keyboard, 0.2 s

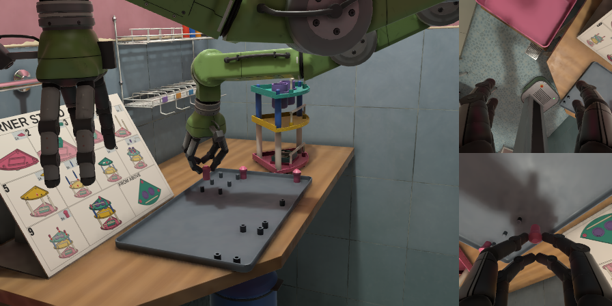R -78 321 1058, -12 96 26, -90 0 -43, 18, tips 19 -17 146, 18 17 146, -18 7 142, -18 -8 142. L -183 140 516, 0 100 0, -10 0 99, 126, tips 18 74 147, 18 -74 147, -18 -74 147, -18 74 147. Base. Camera 409, -1 27 96, 100 4 0

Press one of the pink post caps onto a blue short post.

R> d11 r26 w21 q1 x15
